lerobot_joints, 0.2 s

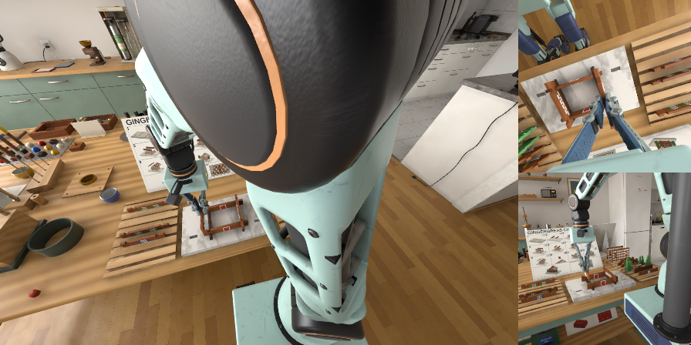R joints -72 11 -38 119 9 52 29, 336 236 902, 0 1 -100, 0 100 1, 7. Torso joints 249. Base. Camera -1 118 1387, 68 -15 -72, -21 -98 0
{"j1.pos": -72.4, "j2.pos": 11.5, "j3.pos": -38.4, "j4.pos": 119.5, "j5.pos": 9.5, "j6.pos": 51.7, "j7.pos": 28.5, "grip.pos": 5, "t1.pos": 249.4, "forward.pos": 0.0, "left.pos": 0.0, "turn_left.pos": 0.0}

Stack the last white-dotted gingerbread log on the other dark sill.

{"j1.pos": -71.6, "j2.pos": 11.2, "j3.pos": -37.8, "j4.pos": 121.9, "j5.pos": 9.2, "j6.pos": 49.6, "j7.pos": 25.0, "grip.pos": 0, "t1.pos": 249.5, "forward.pos": -0.1, "left.pos": 0.2, "turn_left.pos": 0.0}
